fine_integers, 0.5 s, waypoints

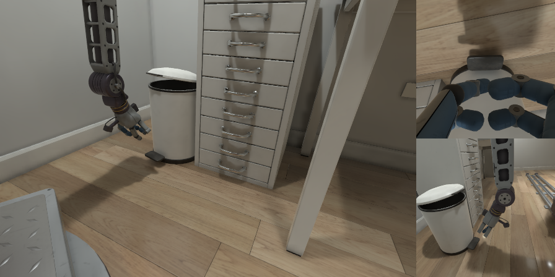R 544 -487 168, 19 -39 -90, 95 30 7, 0, tips 0 0 147, 18 11 108, -18 11 109, -18 -11 108. Base. Camera -202 -222 532, 69 -58 -43, -63 -78 5
54438,-48657,16825,16266,21929,-2895,0,34,-12,14692,1842,1115,10832,-1842,1073,10869,-1842,-1082,10836,0,0,0

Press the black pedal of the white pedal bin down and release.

54364,-48477,16944,16278,21947,-2884,1852,534,-2617,15387,1842,2415,13333,-1842,2473,13369,-1842,-2383,13336,-44,-22,6
